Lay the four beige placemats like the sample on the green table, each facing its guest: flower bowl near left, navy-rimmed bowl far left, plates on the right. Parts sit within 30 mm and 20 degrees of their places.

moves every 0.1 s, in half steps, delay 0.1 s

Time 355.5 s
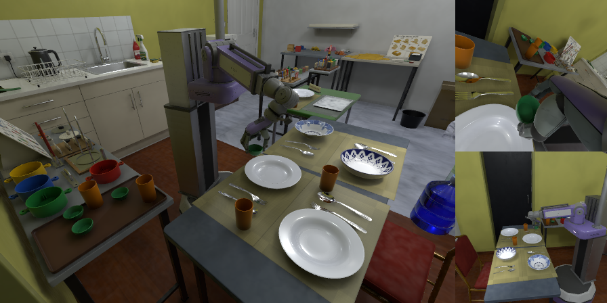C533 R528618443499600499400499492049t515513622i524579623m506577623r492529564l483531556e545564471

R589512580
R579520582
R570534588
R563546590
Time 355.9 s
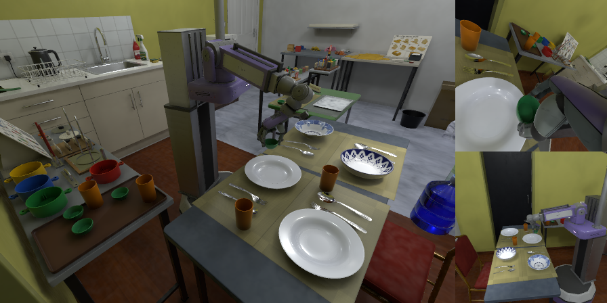C533 R543620456499600499400499492049t514513622i524579623m506577623r492529564l483531556e555565481

R557556591
R553558586
R554562580
R555564567
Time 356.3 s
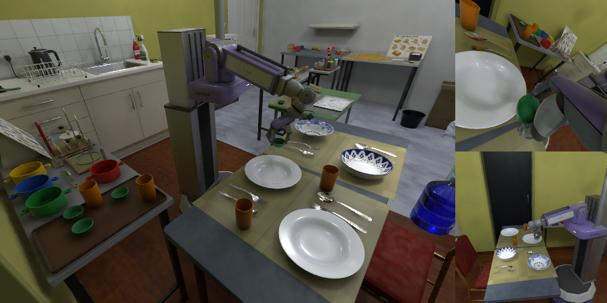C533 R556632476499600499400499492049t514513622i524579623m506577623r492529564l483531556e566576498

R551566551
R543562533
R527554518
R514544507
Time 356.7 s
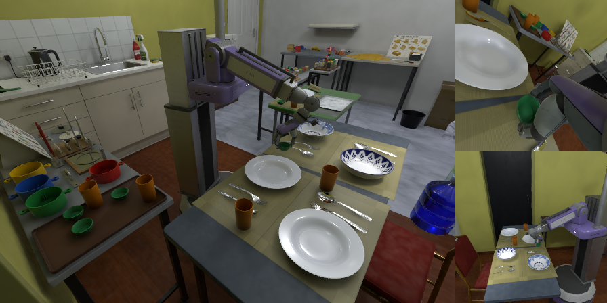C533 R566644485499600499400499492049t514513622i524579623m506577623r492529564l483531556e574586503

R504528501
R500516500t501512498i500493500m500494499
Rt500504500i500498500m500498500r500500499
Rt500499500i499500500m500501500r500500501
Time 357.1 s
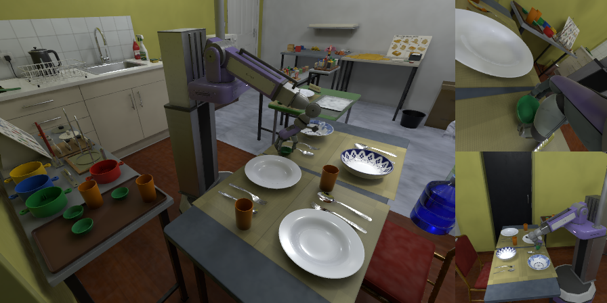C533 R567650486500600500400500492050t515513622i524579623m506577623r492529564l483531556e575589503

Ri499500500r499500500
Ri500501500m500501500r500500499
Rt500499500r500500499
Rt500497500i500503500m500503500
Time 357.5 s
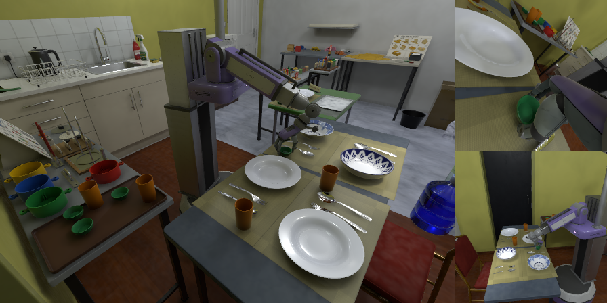C533 R567650486500600500400500492053t514512622i524581623m506579623r492528564l483531557e575589503

Rt500493500i500507500m500509500r500500503l500500502
Rt501492499i500509499m500511499r500499505l500499506
Ri500507499m500509499r499502509l500500510
Rt500499500l500500505
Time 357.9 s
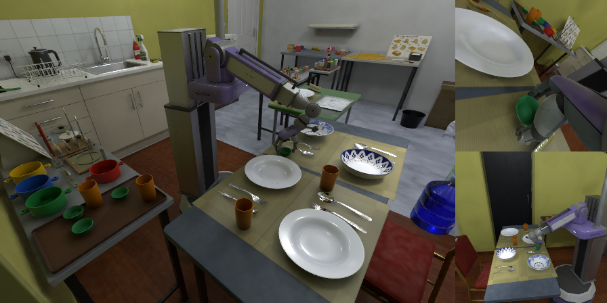C533 R567650486500600500400500492070t515504622i524589623m506588623r492528568l482531560e575589503

Rt500501500m500502500r500501504l500501507
Rr500501503l500501506
Rr500501503
Rr500501502
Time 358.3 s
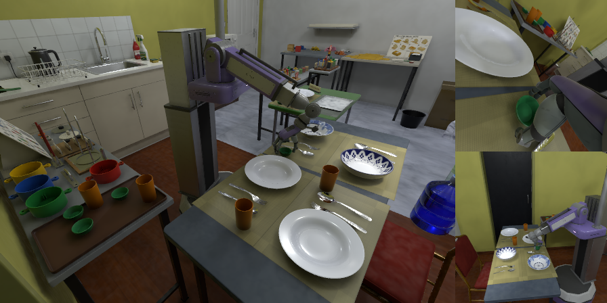C533 R567650486500600500400500492072t515504622i524591622m506591623r492530576l482531568e575589503

Rr500501501l500501502
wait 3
R498500499
R498502499
hold
R498500499
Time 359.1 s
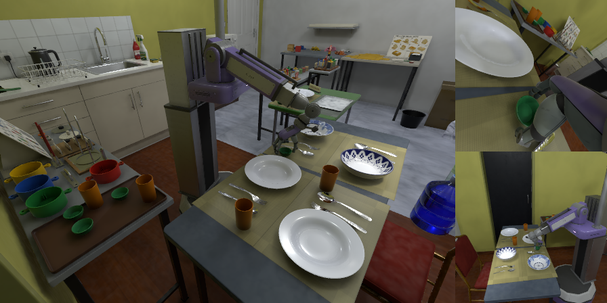C533 R567650485500600500400500492072t515504622i524591622m506592623r492532578l482532570e574590503

hold
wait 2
R498490500
R498480499
R491466496
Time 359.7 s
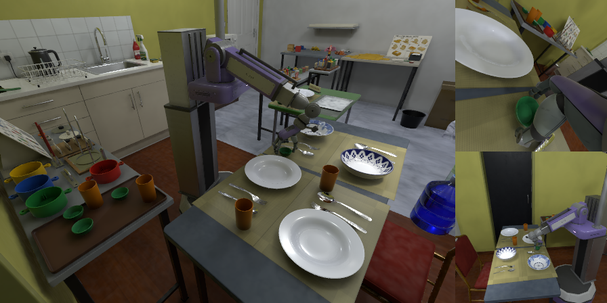C533 R567648485500600500400500492072t515504622i524591622m506592623r492532578l482532570e574588503

R483456488500498500500t500499500i500501500
R465452473500494500500t500497500i500503500m500503500
R451458456500490500500
R441468434500488500500
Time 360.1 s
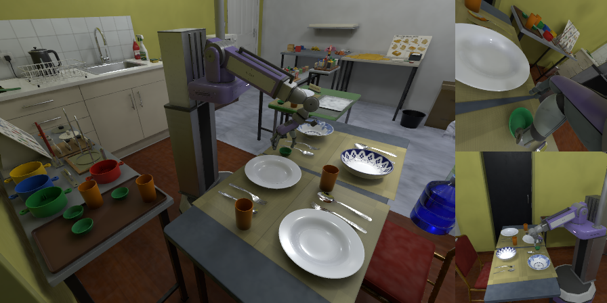C533 R561640481500600500401500489077t515502622i524593622m506594623r492532578l482532570e568581500

R438476412500486500500
R439482397500484500500
R440486393499484502500
R436486394499484502500
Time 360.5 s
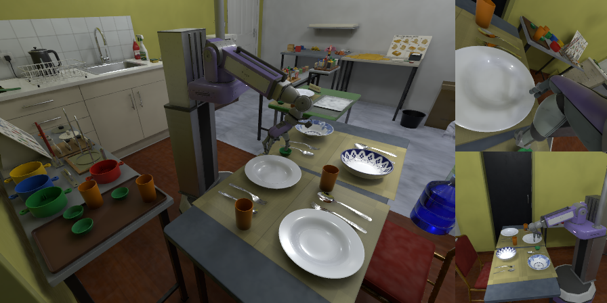C533 R549636462500600501402500479078t515501622i524594622m506594623r492532578l482532570e558577488

R432486397498484500500
R423486403498484500500
R416486405496486501500
R411486412496486501500
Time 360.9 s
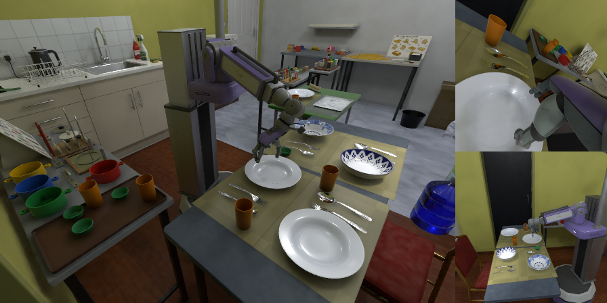C533 R534633443500600501405500469078t515501622i524594622m506594623r492532578l482532570e545575474

R406486417498486500500
R402486425498486500500
R399486430498488500500
R396488436496488501500
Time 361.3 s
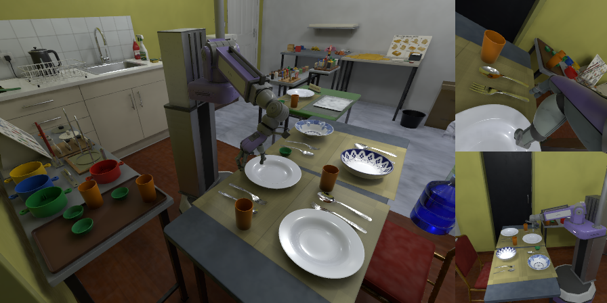C533 R517631430500600501408501462078t515501622i524594622m506594623r492532578l482532570e533574466

R391488440497486503500
R386488445499486502500
R384486452498486500500
R384486460498486500500
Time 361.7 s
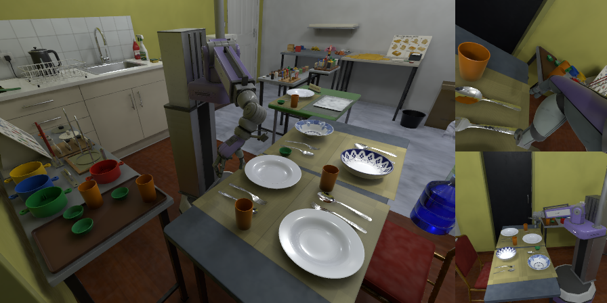C533 R493628418500600501412501452078t515501622i524594622m506594623r492532578l482532570e510571457

R381486465498486500500
R378486472499486502500
R378486478499486502500
R377484486499484502500
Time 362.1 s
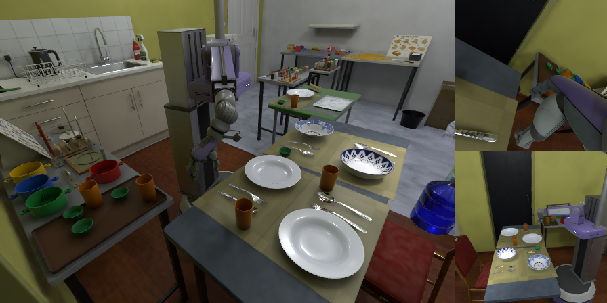C533 R469625412500600501417501444078t515501622i524594622m506594623r492532578l482532570e490569455

R377484494498484500500
R378482504498484500500
R379482508498482500500
R382482506499480502500
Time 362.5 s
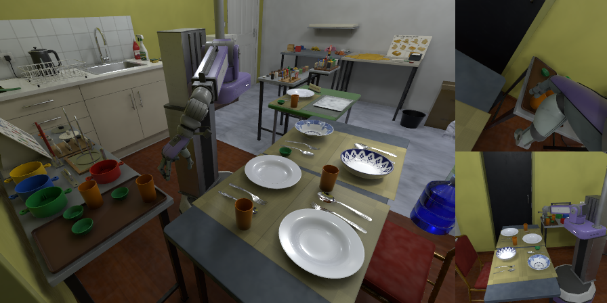C533 R445622412501600500424501435078t515501622i524594622m506594623r492532578l482532570e469566457

R386482496499482502500
R397482483499484502500
R413484473500486502500
R439490476500490502500
